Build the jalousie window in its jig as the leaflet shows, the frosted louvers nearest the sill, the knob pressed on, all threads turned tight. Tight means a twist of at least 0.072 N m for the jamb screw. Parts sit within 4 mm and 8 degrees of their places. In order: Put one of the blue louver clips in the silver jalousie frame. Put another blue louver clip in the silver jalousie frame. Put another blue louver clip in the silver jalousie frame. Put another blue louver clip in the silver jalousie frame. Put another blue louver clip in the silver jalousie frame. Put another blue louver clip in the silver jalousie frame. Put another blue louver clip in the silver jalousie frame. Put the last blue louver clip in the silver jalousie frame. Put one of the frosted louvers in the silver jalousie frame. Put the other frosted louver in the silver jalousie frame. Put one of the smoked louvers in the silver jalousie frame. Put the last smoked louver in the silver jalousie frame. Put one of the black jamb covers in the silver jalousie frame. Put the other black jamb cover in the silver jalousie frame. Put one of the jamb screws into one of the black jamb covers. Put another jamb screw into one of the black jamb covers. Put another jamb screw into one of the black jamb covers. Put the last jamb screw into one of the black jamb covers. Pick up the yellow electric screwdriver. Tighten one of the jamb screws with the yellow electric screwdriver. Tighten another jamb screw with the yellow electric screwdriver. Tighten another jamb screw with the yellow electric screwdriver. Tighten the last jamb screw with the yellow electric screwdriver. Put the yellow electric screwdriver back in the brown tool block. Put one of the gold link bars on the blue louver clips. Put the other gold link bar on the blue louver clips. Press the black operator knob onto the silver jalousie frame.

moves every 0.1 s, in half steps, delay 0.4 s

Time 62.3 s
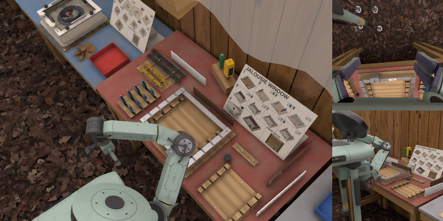C558 R397824394500600500443500582120e479801391

hold
B502503501
B509510505
B517519510
B525527515
B529533518
B531536519
B530534518
B527530516
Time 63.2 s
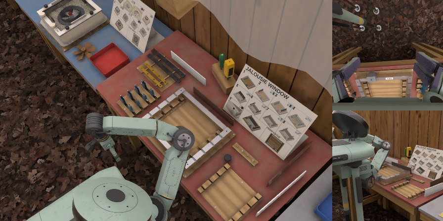C558 R395824403500600500441500581120e478801403

B520523512
B512514508
hold
hold
hold
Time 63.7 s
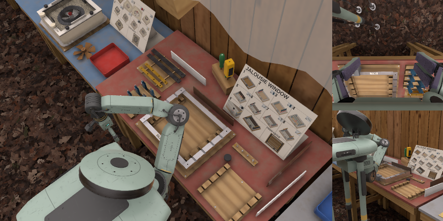C558 R391825426500600500436500577120e473801430

hold
hold
hold
R501504518500510500460
R500508538500520500460
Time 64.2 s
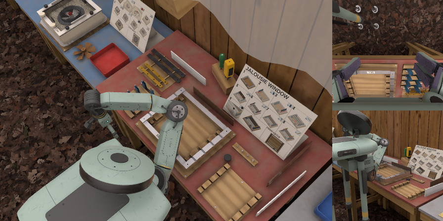C558 R390824427500600500436500577120e472801432

R499512557500528500460
R499514567500534500460
R500516573500540500460
R500516573500540500460
R500514575502538500460
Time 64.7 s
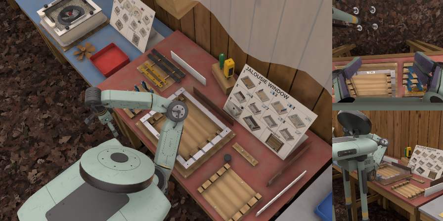C558 R390826432500600500443500582112e473801432

R500514577502538502460
R500516573502538502460
R500516575502540500467
R500516575502540500500
R498516575502538500500
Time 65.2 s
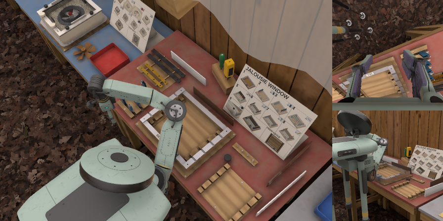C558 R390830454500600499479501598063e471801432

R500516573502538500500
R500516573502540500500
R499518569502540502500
R499522567502538502500
R500528561502538500500
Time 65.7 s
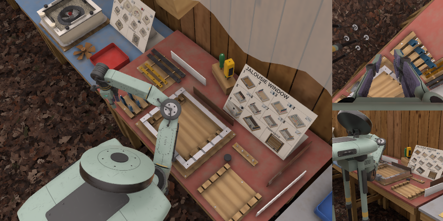C558 R390835475500600499516501599030e465801435

R499534553502538500500
R497540545502540500500
R500544538502540500500
R499548529502536500500
R501548520500532500500
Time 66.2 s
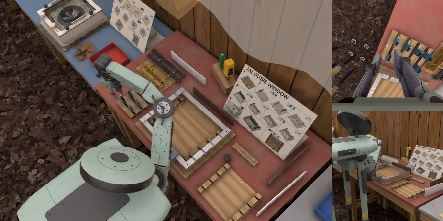C558 R390840490500600499547501588030e459804437

R500538510500524502500
R501528504502516502500
R500514500502508500500
hold
hold
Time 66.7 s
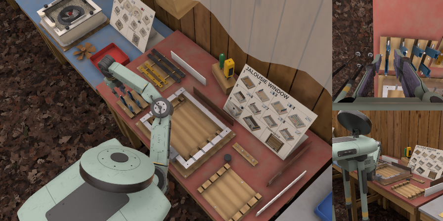C558 R390852498500600499573500568030e456809440

hold
R498516500
R498532500
R500542500
R500540500
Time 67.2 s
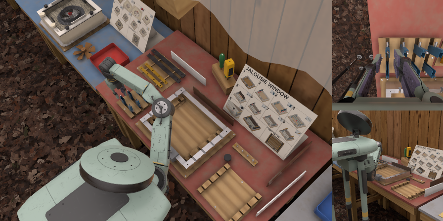C558 R390855499500600500577500564030e457810441

R500536500
R500528500
R500514500
hold
R500500500
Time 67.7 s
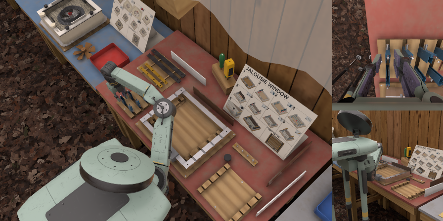C558 R389864498500600500577500564030e459813442

R500500500500500500470
hold
hold
hold
hold
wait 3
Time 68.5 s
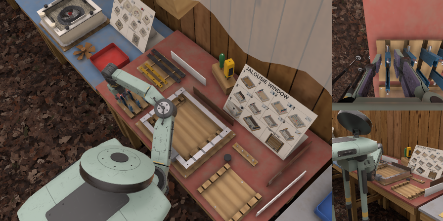C558 R390867499500600500577500564028e460815442

hold
hold
hold
hold
R500474500
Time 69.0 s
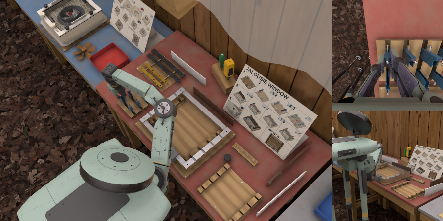C558 R390866499500600500577500564011e460815442

R502446498
R507422493
R518410485
R540416471
R560430456
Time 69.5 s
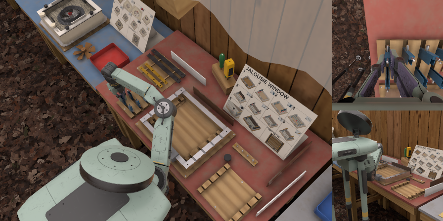C558 R390861498500600500577500564011e459812442

R576452443498500500500
R581474440e589488459
R583488438e594514466
R585496435e593520462
R589500435e591514451
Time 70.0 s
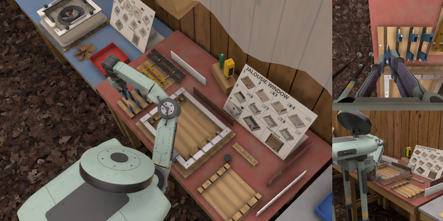C558 R400842491500600501577499564011e465803436

R587506437
R580528442
R567552453
R546570470
R524578486
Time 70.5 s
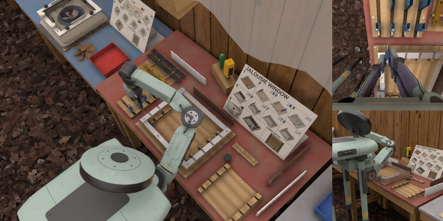C558 R422840474500600501577499564011e490804424

R508566497
R500544502
R498520502
hold
hold
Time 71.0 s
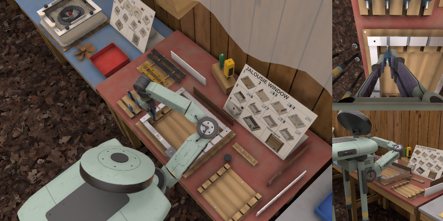C558 R435855465500600500577500564011e507812414

hold
R500500502
R499502504
R497506505
R498510502
R500510500
R500512500
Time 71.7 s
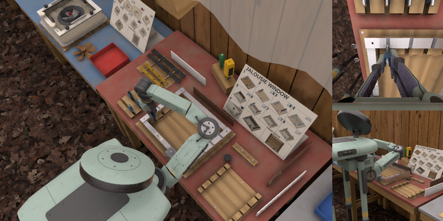C558 R435859466500600500577500564011e508814414

R500512500
R500512500
R500512500
R500512500
R500508500
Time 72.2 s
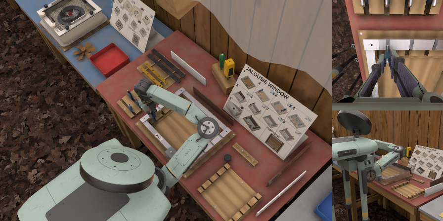C558 R435862466500600500577500564011e508815415

hold
hold
R500500500
hold
R500500500500500500519
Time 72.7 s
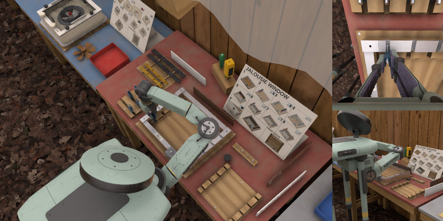C558 R435865466500600500577500564011e508816415

hold
hold
hold
hold
hold
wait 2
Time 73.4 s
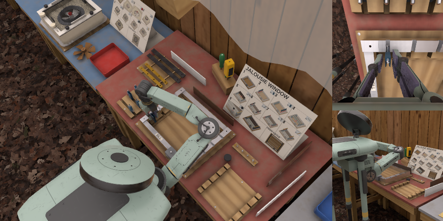C558 R435865466500600500577500564030e508816415

R500474500
R497444505
R486418516
R473412531
R452434554
R437464573
R428496583
